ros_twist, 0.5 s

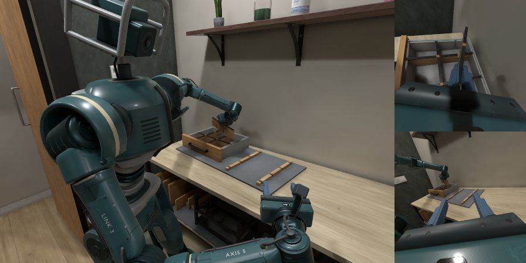R 473 1 1049, -11 99 1, 99 11 0, 60. L 150 726 987, -50 63 -60, 79 61 -1, 7. Base. Camera 440 -565 1411, -31 89 -34, 95 31 -5

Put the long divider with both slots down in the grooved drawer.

right_twist: {linear: {x: 0.000, y: 0.000, z: 0.000}, angular: {x: 0.00, y: 0.00, z: 0.00}}
right_gripper: {position: 0.060}
left_twist: {linear: {x: -0.016, y: 0.075, z: -0.020}, angular: {x: 0.00, y: 0.01, z: 0.61}}
left_gripper: {position: 0.000}
cmd_vel: {linear: {x: 0.000, y: 0.000}, angular: {z: 0.000}}
